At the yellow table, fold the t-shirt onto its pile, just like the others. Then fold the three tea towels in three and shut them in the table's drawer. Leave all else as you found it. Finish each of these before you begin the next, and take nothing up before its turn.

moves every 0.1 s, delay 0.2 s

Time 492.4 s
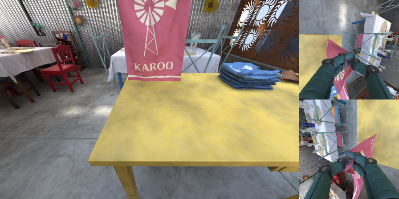C535 R530452370500579562500562421000t500495645i512502647m488501647e576432281 L471452370500579562500438579000t500502644i512502645m488496647e425437284 E500535

hold
hold
hold
hold
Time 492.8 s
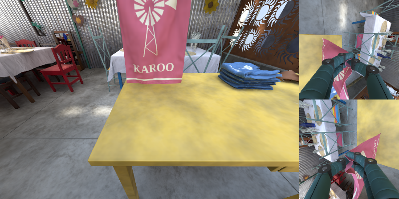C535 R530452370500579562500562421000t500495645i512502647m488501647e576432281 L471452370500579562500438579000t500502644i512502645m488496647e425437284 E500535

hold
hold
hold
hold
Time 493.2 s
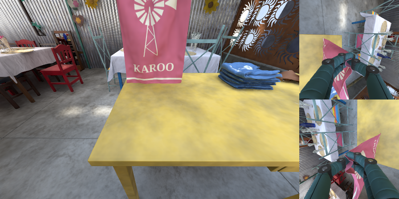C535 R530452370500579562500562421000t500495645i512502647m488501647e576432281 L471452370500579562500438579000t500502644i512502645m488496647e425437284 E500535

hold
R500503499 L500503499
R500507498499500500500 L500507498499500500500
R500511496498500500500 L500511496498500500500
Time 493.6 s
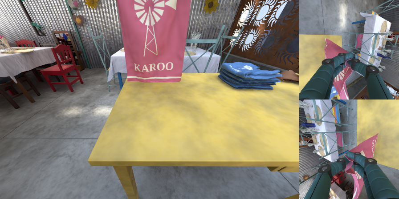C535 R530453369500579562500562421000t500495645i512502647m488501647e577433281 L471453369500579562500438579000t500502644i512502645m488496647e425437284 E500535

R500513494498500500500 L500513494498500500500
R501515490498500500500 L500516490498500500500e489504499
R500517486497500500500 L499517486497500500500
R500517482497500500500 L499516482497500500500
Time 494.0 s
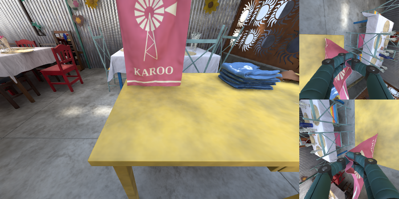C535 R530458367499580559500559420000t500495645i512502647m488501647e580435281 L471458367500580559500441580000t500502644i512502645m488496647e422440284 E500535

R500515480497500500500 L500514480497500500500
R500513480497500500500 L501514480497500500500
R500513480497500500500 L500514480497500500500
R500514480497500500500 L500514481497500501500
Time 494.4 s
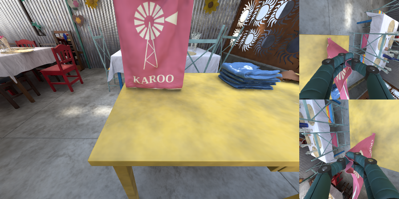C535 R530465359499583556500556417000t500495645i512502647m488501647e586437280 L471465358500583556500444583000t500502644i512502645m488496647e415442283 E500535

R500515480497500500500 L500515481497500501500
R500515481497500500500 L500515481497500500500
R500515482497500500500e509500496 L499515481497500500500
R500516481497500499500 L500515481497500500500
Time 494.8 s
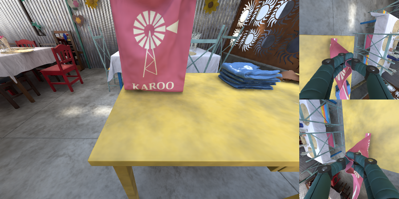C535 R530472349499585552500552415000t500495645i512502647m488501647e591439278 L471472349500585552500448585000t500502644i512502645m488496647e411445282 E500535

R500515481 L500516481
R500515481497500500500 L500515481498500500500
R500516482 L500515481497500500500
R500516482497500500500 L500516481497500500500
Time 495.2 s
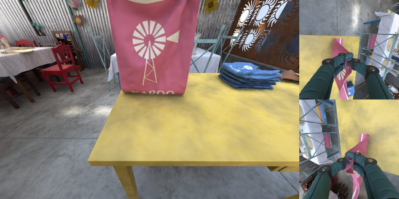C535 R530479340500587549500549413000t500495645i512502647m488501647e595439277 L471479340500587550500450587000t500502644i512502645m488496647e406448281 E500535

R500516482497500500500 L500516482497500500500
R500516481497500500500 L500516482497500500500
R500517482497500500500 L500516482497500500500
R500517482497500500500 L500516482497500500500e494503497
